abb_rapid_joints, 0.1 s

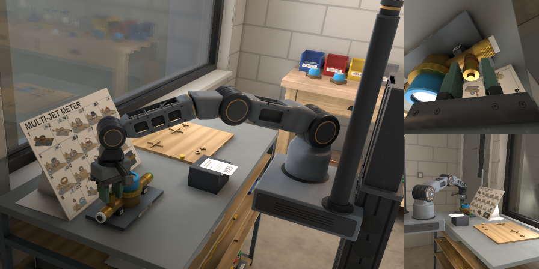R joints -42 69 39 0 72 -118, 530 429 87, 0 0 -100, 34 94 0, 32. Torso joints 523. Base. Camera -25 1240 694, 32 -87 -38, -92 -39 10
MoveAbsJ [-42.4,69.4,38.5,-0.1,72.0,-117.7], vmax, fine, tool0;
g_MoveTo 32.4;
Set_torso [523.1];
Set_base [0.0,0.0,0.0];

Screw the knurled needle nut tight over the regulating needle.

MoveAbsJ [-42.4,68.9,39.3,-0.1,71.7,-144.7], vmax, fine, tool0;
